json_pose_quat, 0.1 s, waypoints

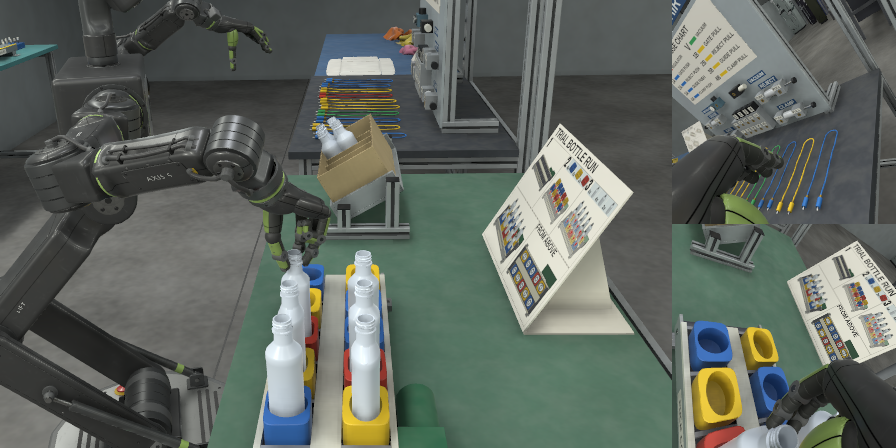R 300 -634 219, 0 1 -100, 83 56 1, 15, tips 16 30 124, 24 60 125, 6 61 125, -10 43 56, -22 42 51. L 373 412 337, 30 11 -95, -89 -32 -32, 96, tips 15 12 123, 21 -106 124, 4 -106 125, -13 -107 122, -28 -104 102. Base. Camera 158 -1523 654, 21 90 -39, 97 -23 -2
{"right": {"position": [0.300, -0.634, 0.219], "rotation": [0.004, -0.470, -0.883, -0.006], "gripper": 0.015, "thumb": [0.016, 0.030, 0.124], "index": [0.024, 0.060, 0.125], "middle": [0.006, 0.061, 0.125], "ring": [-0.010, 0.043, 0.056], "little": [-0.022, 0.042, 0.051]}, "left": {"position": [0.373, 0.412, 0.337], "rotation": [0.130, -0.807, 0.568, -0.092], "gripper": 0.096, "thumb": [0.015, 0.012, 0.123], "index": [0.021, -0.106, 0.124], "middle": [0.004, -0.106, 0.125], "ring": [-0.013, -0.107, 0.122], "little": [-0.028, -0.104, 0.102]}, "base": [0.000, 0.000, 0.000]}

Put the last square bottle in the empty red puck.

{"right": {"position": [0.300, -0.634, 0.215], "rotation": [0.003, -0.470, -0.883, -0.006], "gripper": 0.000, "thumb": [0.018, 0.051, 0.117], "index": [0.022, 0.048, 0.121], "middle": [0.006, 0.052, 0.120], "little": [-0.021, 0.041, 0.052]}, "left": {"position": [0.373, 0.413, 0.337], "rotation": [0.129, -0.808, 0.568, -0.092]}}
